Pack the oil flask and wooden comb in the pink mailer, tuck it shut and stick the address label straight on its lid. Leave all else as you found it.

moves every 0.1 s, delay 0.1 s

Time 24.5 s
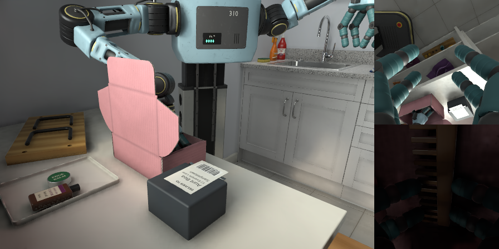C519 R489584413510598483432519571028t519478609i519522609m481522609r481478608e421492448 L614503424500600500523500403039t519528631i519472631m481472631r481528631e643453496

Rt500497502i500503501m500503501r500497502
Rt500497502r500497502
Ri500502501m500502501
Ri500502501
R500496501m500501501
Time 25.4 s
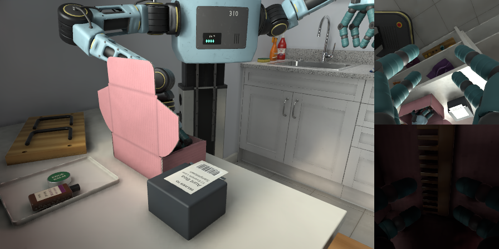C519 R489578413510598483432519571036t519474611i519526611m481526611r481474610e419490450 L614503424500600500523500403039t519528631i519472631m481472631r481528631e643453496

R500438507503500502500e490482511
R501434508506500503500e494482508
R502433510508500504500e499481503
R502441509509500504500
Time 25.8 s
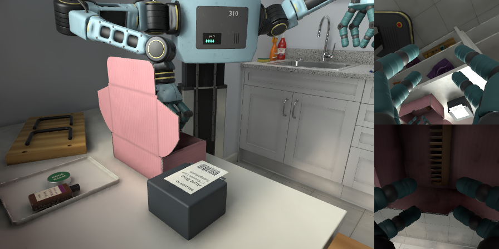C519 R489556416508599488432514572036t519474611i519526611m481526611r481474610e416484454 L614503424500600500523500403039t519528631i519472631m481472631r481528631e643452496

R502454508508500504500
R502470506
hold
R500494502
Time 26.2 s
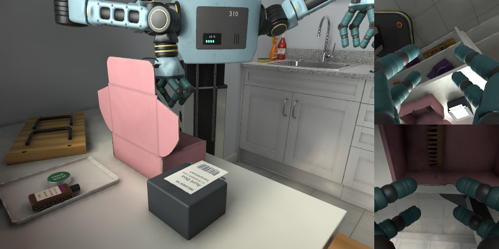C519 R489544418505600494431507572036t519474611i519526611m481526611r481474610e417481453 L614503424500600500523500403039t519528631i519472631m481472631r481528631e643453496

R500499501501500500500
hold
R500500501
hold
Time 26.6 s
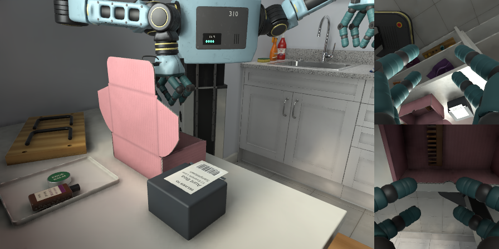C519 R489544418505600495431507572036t519474611i519526611m481526611r481474610e417481452 L614503424500600500523500403039t519528631i519472631m481472631r481528631e643453496

Rt500495506i500505506m500505506r500495506
Rt500483516i500517516m500517516r500482516
Rt500470519i500531519m500531519r500469520
Rt500467513i500530515m500530515r500470515
Rt500478505i500524506m500524506r500476506
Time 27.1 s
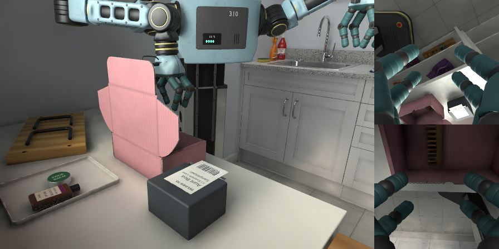C519 R489544418505600495431507572082t519450629i519548628m481548628r481452628e417481452 L614503424500600500523500403039t519528631i519472631m481472631r481528631e643453496

Ri500513501m500513501
Rt500497500
hold
R500498501t500506500i500494500m500494500r500506500
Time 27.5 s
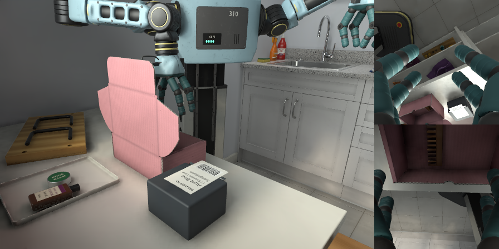C519 R489544418505600495431507572112t519434631i519566631m481566631r481434631e417481452 L614503424500600500523500403039t519528631i519472631m481472631r481528631e643453496

R499492501t500512500i500488500m500488500r500512500
R499482502500500501500t500511500i500488500m500488500r500512500
R499465503501501501500t500511500i500489500m500489500r500511500
R499448505502501502500t500511500i500489500m500489500r500511500
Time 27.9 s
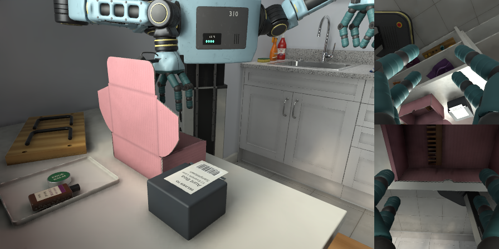C519 R489539418504600495431506573090t519447631i519553631m481553631r481447631e417480453 L614503424500600500523500403039t519528631i519472631m481472631r481528631e643453496

R498435505502501502500t500511500i500489500m500489500r500511500
R496429504502501502500t500510500i500489500m500489500r500511500
R488429498502502502500t500510500i500489500m500489500r500510500
R478433490503502502500t500502500i500496500m500496500r500504500e503482501
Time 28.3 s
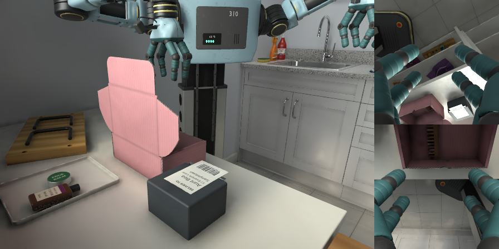C519 R487516419502600497433503574064t519460632i519541631m481541632r481459631e418474453 L614503424500600500523500403039t519528631i519472631m481472631r481528631e643453496

R465445478503502502500t500503500i500497500m500497500r500503500e500487504
R454458468502502502500t500502499i500497499m500497499r500503499
R446474460501502501500t500507499i500491499m500491499r500509499
R442486456500502501500t500502500i500497500m500497500r500503500
